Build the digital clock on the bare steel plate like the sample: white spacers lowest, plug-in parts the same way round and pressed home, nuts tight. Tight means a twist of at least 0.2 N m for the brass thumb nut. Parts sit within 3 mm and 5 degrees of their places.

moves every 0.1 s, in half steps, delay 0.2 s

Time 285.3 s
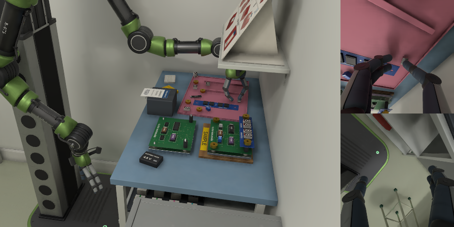C531 R421727492523596483560472425126t500425646i512574647m488574647e356610499 L573669571506597476600496509022t500520646i512481647m488481647e467612594

L527480493545516497500t500496499i500503499m500503499
L527478490544516496500t500493497i500506498m500506498
L516482493t500499500i500501500m500501500
L501492499510504499500t500502501i500499501m500499501
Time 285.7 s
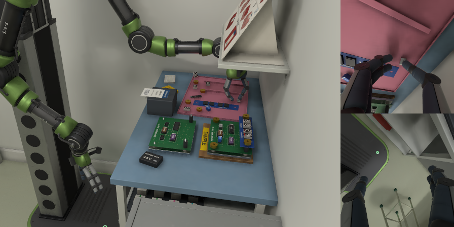C531 R421727492523596483560472425126t500425646i512574647m488574647e356610499 L576668571506599490600494503018t500518645i512483646m488483646e471609590

hold
hold
Lm500499500
L501498499
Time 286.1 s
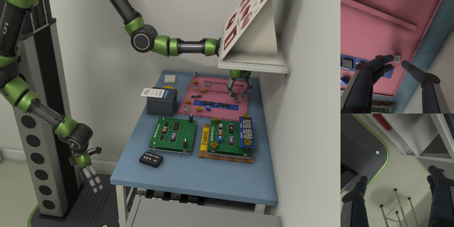C531 R421727492523596483560472425126t500425646i512574647m488574647e356610499 L577667571507600498600493499018t500518645i512483647m488483647e471609590

L501496499
L503494500500498497500
L500496500
hold
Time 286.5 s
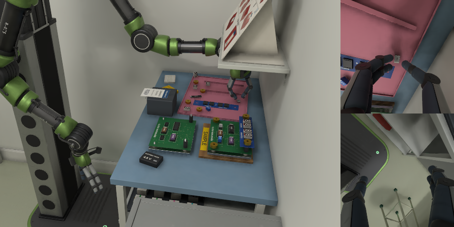C531 R421727492523596483560472425126t500425646i512574647m488574647e356610499 L578666571507600498600493499018t500518645i512483647m488483647e472609589

L499498499500500500500
hold
hold
L499498501
